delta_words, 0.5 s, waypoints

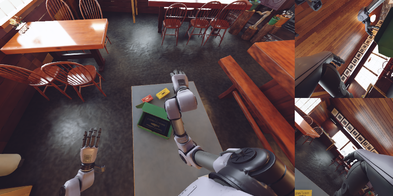R 166 485 381, 13 84 53, -12 -52 85, 96, tips 16 -12 123, 26 106 124, 5 106 125, -16 106 122, -39 101 104. L -288 609 95, -7 28 96, -31 91 -29, 96, tips 15 12 123, 26 -104 125, 5 -106 125, -16 -106 122, -39 -101 104. Base. Head -32 61. Camera 1621, 0 87 49, 100 0 0

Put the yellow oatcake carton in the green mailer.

R left 2 tipaway 0t500500500i500501500m500501499r500500500l499501500 L left 2 up 1 tipaway 0t500500501i500498498m500500500r500500500l500498500 B487389528
